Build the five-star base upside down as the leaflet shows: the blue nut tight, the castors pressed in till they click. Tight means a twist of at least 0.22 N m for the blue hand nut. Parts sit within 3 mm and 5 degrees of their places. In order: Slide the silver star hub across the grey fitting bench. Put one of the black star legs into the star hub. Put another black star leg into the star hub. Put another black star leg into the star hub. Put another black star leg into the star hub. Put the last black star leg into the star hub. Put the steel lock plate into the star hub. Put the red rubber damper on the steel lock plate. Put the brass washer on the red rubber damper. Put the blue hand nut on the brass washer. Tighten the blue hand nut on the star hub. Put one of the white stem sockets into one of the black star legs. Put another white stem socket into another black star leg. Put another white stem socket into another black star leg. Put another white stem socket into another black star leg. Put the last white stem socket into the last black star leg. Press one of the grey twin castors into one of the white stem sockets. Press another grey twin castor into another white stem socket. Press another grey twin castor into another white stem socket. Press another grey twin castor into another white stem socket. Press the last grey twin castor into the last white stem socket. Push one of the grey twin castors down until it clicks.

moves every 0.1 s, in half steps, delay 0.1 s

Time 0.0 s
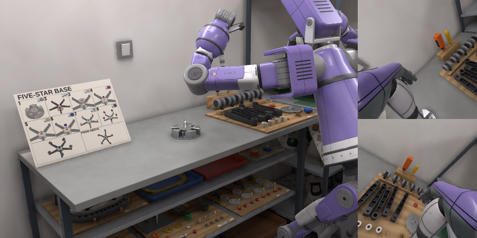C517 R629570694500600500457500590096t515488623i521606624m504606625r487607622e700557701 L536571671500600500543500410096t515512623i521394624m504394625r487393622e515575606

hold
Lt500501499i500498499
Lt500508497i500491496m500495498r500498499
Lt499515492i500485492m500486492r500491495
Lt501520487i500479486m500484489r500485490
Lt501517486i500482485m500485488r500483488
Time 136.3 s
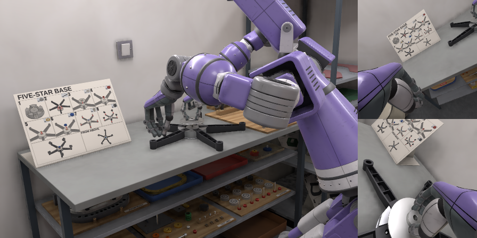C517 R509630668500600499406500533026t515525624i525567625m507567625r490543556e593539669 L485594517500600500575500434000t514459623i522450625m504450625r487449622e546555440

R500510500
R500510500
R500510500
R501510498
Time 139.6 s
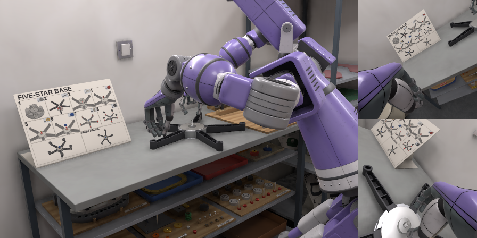C517 R509623667500600499406500533044t515517624i524577625m506577626r490540566e596538669 L485594517500600500575500434000t514459623i522450625m504450625r487449622e546555440

hold
Rt500499500i500501500m500499499
Rt500493501i499509502m500489495
Rt500483501i496519501m499475479
Rt500476499i494523499m500470460
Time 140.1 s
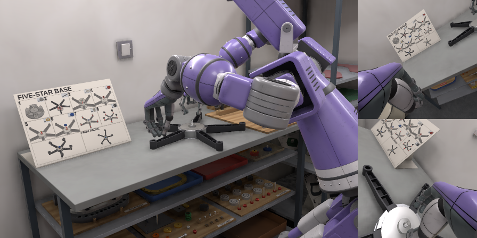C517 R509623667500600499406500533048t515513625i523583627m506569622r490540566e596538669 L485594517500600500575500434000t514459623i522450625m504450625r487449622e546555440

Rt500478498i494519497m500481462
Ri495511497m501492475
Rm501499489
Rm501499494
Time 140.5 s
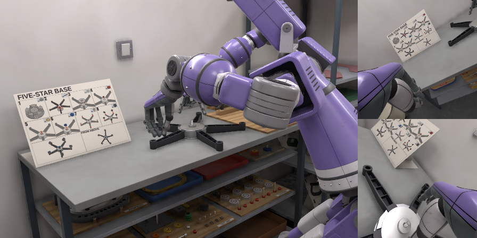C517 R509623667500600499406500533071t515489623i516605624m506544579r490540566e596538669 L485594517500600500575500434000t514459623i522450625m504450625r487449622e546555440

hold
R502492501t500509501i500495501m500500498
R503480503t500515501i500489502
R516476513500506500500t500515499i500489501
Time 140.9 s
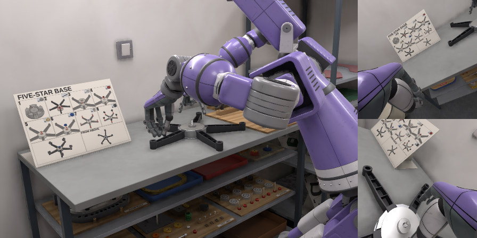C517 R509622668500600499406500533064t515493624i515602625m506543575r490540566e597537669 L485594517500600500575500434000t514459623i522450625m504450625r487449622e546555440

R535486530500512500500t500511493i500488496
R558496548500518500500t500511486i500488490
R573500564500524500500t501510485i501487484
R581500569500526500500t500505491i501489487
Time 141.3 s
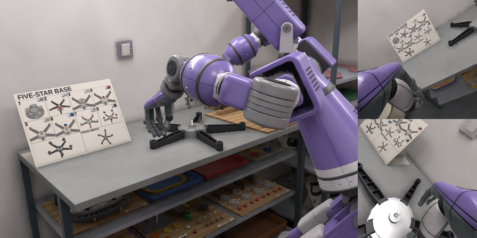C517 R517620675500600499409500542037t515511614i515584618m506544574r490540566e605537671 L485594517500600500575500434000t514459623i522450625m504450625r487449622e546555440

R586500574501528498500t500505495i500497493
R588500574501530498500t499500500i499502500e590542508
R587500576501530498500t501507498i501495498m500500499r500500499
R591500578501530498500t500501499i500498499m499500500r500500501
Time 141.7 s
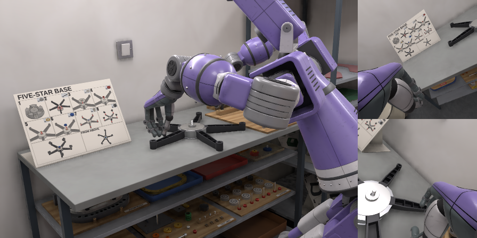C517 R535620691500600499420500560030t515516608i516579609m506544574r490540566e623543673 L485594517500600500575500434000t514459623i522450625m504450625r487449622e546555440

R590500575501530498500t500503499i500497499m500500499r500501500
R584500573500528500500t500499499i500501500m500500501r500500501e580640491
R570500560500522500500e554666486
R561502552501520498500e526638480
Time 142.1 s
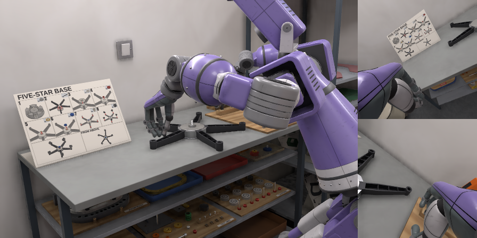C517 R552619705499600499433500575025t516519606i516575608m506544574r490540566e642563672 L485594517500600500575500434000t514459623i522450625m504450625r487449622e546555440

R569502558502524496500t500499500e518590477
R579498569502526496500
R592500576501530498500
R593500579501530498500
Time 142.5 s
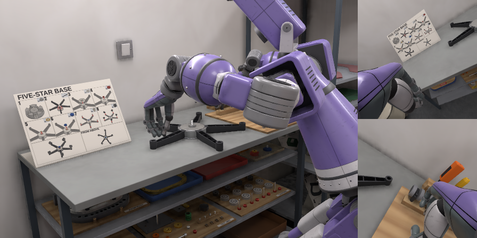C517 R567620718499600499447501585027t516518606i516576607m506544575r490540566e647586668 L485594517500600500575500434000t514459623i522450625m504450625r487449622e546555440

R593500579501530498500
R587498576503530499500
R591498578503530499500
R591498578501530498500
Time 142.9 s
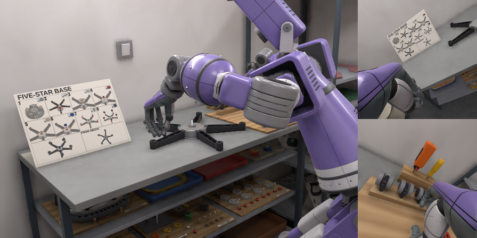C517 R586620734499600499466501594027t516518606i516576607m506544575r490540566e650591665 L485594517500600500575500434000t514459623i522450625m504450625r487449622e546555440

R589498577502530496500
R587498576503530497500e493484510
R587502576503530499500e491482511
R585508575503528499500e487472516
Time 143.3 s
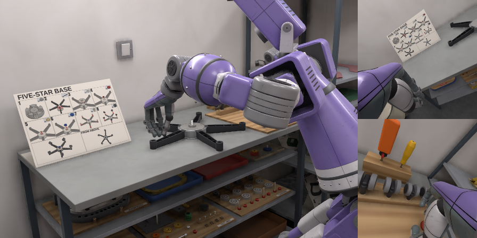C517 R604620750500600499487501599027t516518606i516576607m506544575r490540566e650589665 L485595517500600500575500434000t514459623i522450625m504450625r487449622e546555440

R578524568503526499500e487470514
R564544558503522499500e483476514
R546560541503516499500
R527558524503510499500
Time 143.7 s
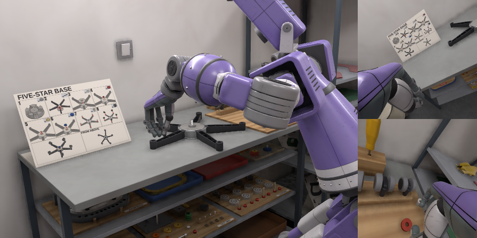C517 R619627763500600499504501600027t516518606i516576607m506544575r490540566e647584669 L485594517500600500575500434000t514459623i522450625m504450625r487449622e546555440

R514552513
R506538507
R501522503
hold
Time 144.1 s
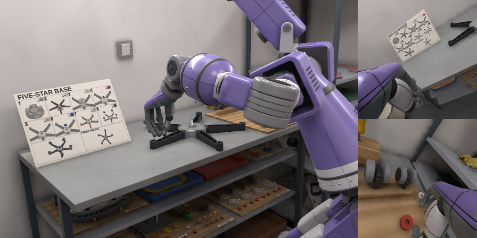C517 R622637765500600500507500600027t516518606i516576607m506544575r490540566e644585669 L485594517500600500575500434000t514459623i522450625m504450625r487449622e546555440

hold
R499502502
R496514500
R494528498
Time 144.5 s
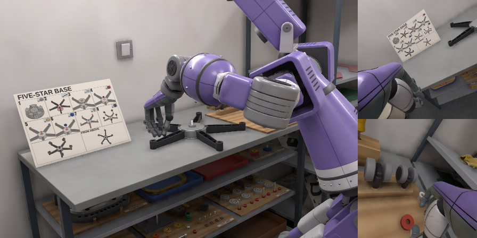C517 R622638765500600500507500600027t516518606i516576607m506544575r490540566e644585669 L485594517500600500575500434000t514459623i522450625m504450625r487449622e546555440

R494538498
R498538499
R498530499
R500524500
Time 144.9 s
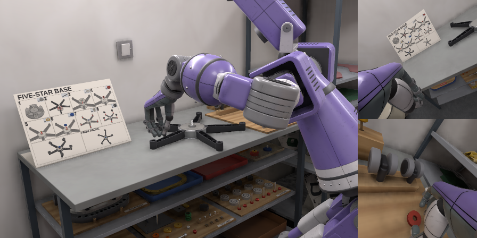C517 R621645765500600500507500600027t516518606i516576607m506544575r490540566e642588669 L485594517500600500575500434000t514459623i522450625m504450625r487449622e546555440

R500512500
hold
R500500500
hold
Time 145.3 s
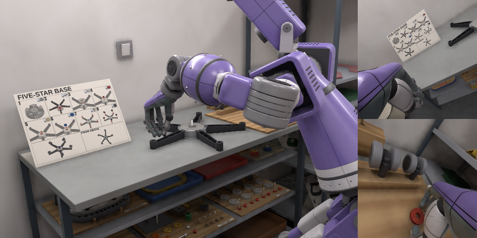C517 R621648765500600500507500600027t516518606i516576607m506544575r490540566e642590669 L485594517500600500575500434000t514459623i522450625m504450625r487449622e546555440

hold
Rt500502500i500497500
Rt501504500i501495500
Rt501504500
Rt501504500i501495500
Ri500495500
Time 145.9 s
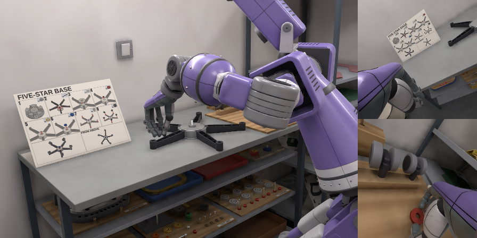C517 R621648765500600500507500600021t517521606i517571607m506544575r490540566e642590669 L485594517500600500575500434000t514459623i522450625m504450625r487449622e546555440

Ri500495500
Rt500503500i500495500
Rt500502500i500500501
Rt500501499i501498499m500500499r500500499
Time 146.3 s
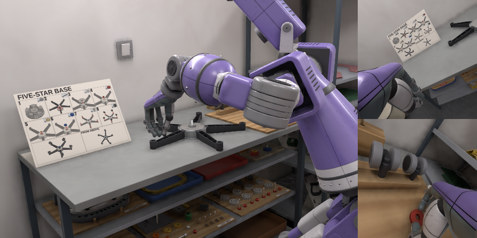C517 R621648765500600500507500600017t517523607i517567608m506544575r490540566e642590669 L485594517500600500575500434000t514459623i522450625m504450625r487449622e546555440

Rt500504498i501496497m500500497r500500497
Ri501495497
Rt500504499i501494498m500500497r500500497
Ri501493498m500500497r500500497
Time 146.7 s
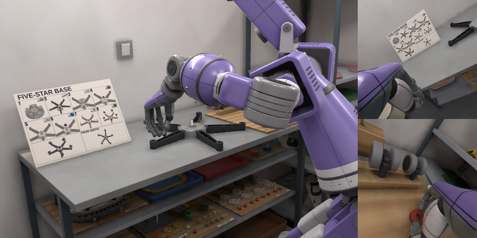C517 R621648765500600500507500600016t517524606i518567608m506544572r490540564e642590669 L485594517500600500575500434000t514459623i522450625m504450625r487449622e546555440

Rm500500497r500500497
Rm500500497r500500497
hold
Rm500500497r500501497
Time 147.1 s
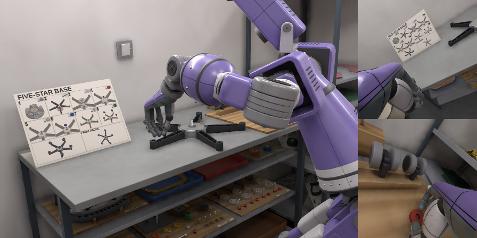C517 R621648765500600500507500600016t518524607i518567608m506544568r490540560e642590669 L485594517500600500575500434000t514459623i522450625m504450625r487449622e546555440

hold
R500498500m500500497r500501498
R500486500
R498470499m500501498r500501499
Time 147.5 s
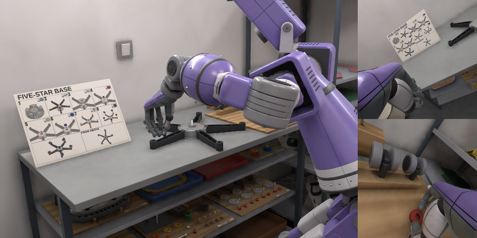C517 R621647764500600500507500600016t518524607i518567608m506544565r490541557e642590669 L485594517500600500575500434000t514459623i522450625m504450625r487449622e546555440

R493450495500498500500e516482498
R484438487500494500500e524480495
R465436470500488500500t499504498m500501499r499501499e531488489
R444438452500480500500e530502485
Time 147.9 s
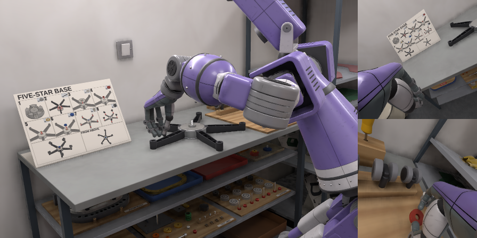C517 R618637763500600500504500600016t518524607i518567608m506545564r490542556e645586669 L485595517500600500575500434000t514459623i522450625m504450625r487449622e546555440

R431454438498476499500e525516482
R421468430498474499500e518522484
R415486425498472499500
R412494426499470502500
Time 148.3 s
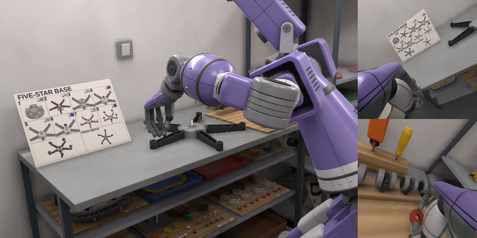C517 R604628750501600501487499599017t518524607i518567608m506546563r489543556e650588665 L485594517500600500575500434000t514459623i522450625m504450625r487449622e546556440

R412500426497470501500
R413502424497470501500
R412502426497470501500
R411504423497470501500
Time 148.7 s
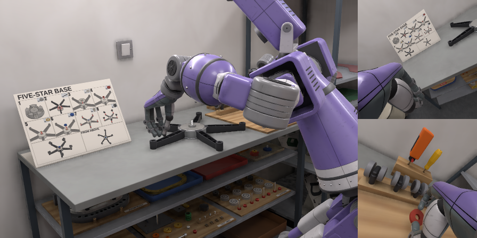C517 R586627734501600501467500594017t518524607i518567608m506546563r489543556e652590664 L485594517500600500575500434000t514459623i522450625m504450625r487449622e546555440

R412500426499470502500e486488512
R410500425499470502500e485478515
R414500426499472502500e478464521
R414500426500472500500e474446526
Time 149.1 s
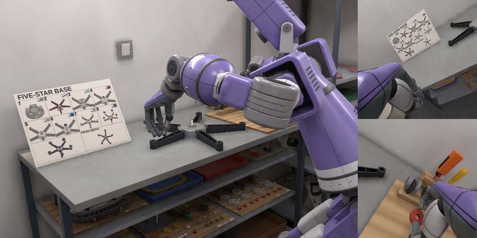C517 R567627718500600500447500585017t517524607i518567608m506546563r489543556e649587666 L485594517500600500575500434000t514459623i522450625m504450625r487449622e546555440

R428500439499476502500e474428526
R443500454499480502500e470394524
R456500462497484501500e457362519
R452498460497484501500e444378513
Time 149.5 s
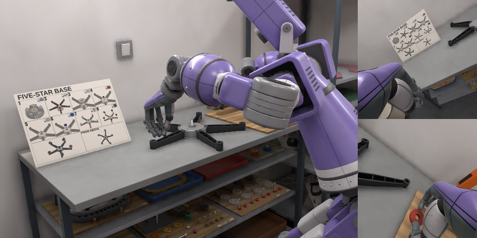C517 R554627706500600501434500575017t517524607i518567608m506546563r489543556e644571672 L485594517500600500575500434000t514459623i522450625m504450625r487449622e546556440

R436500447499478502500e431414510
R418500432499472502500e418434509
R410500425500470500500e411444505
R410500425500472500500
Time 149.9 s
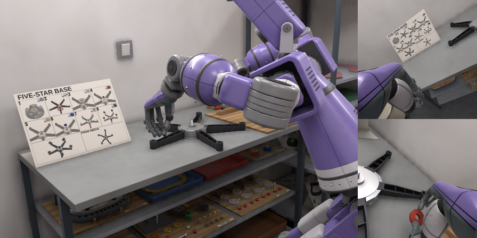C517 R540627694501600500423500564017t517524607i518567608m506546563r489543556e630550674 L485594517500600500575500434000t514459623i522450625m504450625r487449622e546555440

R412500426499472502500
R414498426499470502500
R419498431499472502500
R426498438499476502500
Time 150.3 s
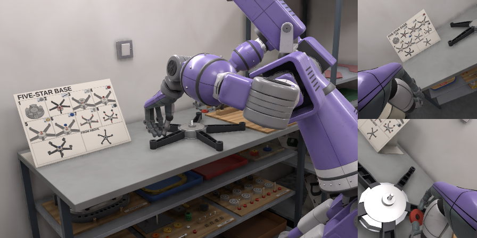C517 R522628678501600501411500546017t517524607i518567608m506546563r489543556e610542673 L485594517500600500575500434000t514459623i522450625m504450625r487449622e546555440

R439502448499480502500
R454506461499484502500
R473514477500490500500
R487516490
